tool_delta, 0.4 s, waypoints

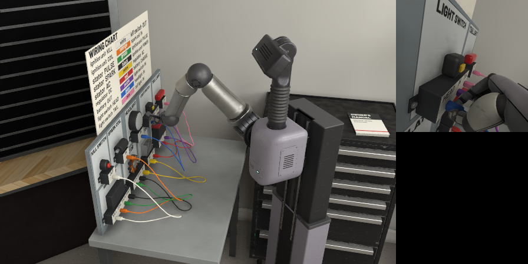R -204 887 1675, -56 75 35, 22 -28 93, 1, tips 12 30 103, 13 50 106, 6 37 53, -9 36 47. Base. Camera 1122, 0 49 87, 100 1 0

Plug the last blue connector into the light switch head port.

R500505485500500499508t500493501i500507499m500500501r500500501 B500500500
